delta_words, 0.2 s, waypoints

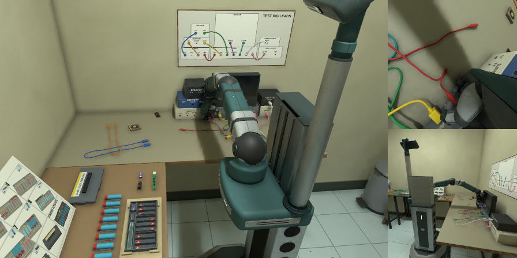R 134 795 1492, 55 77 33, -79 61 -8, 14, tips 18 26 107, 18 65 108, 6 45 68. Base. Camera 1633, 1 51 86, 100 -2 0

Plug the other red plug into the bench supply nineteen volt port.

R left 3 up 5 near 2 tipaway 0 close 3t499503499i500500500m500499505 B500500500
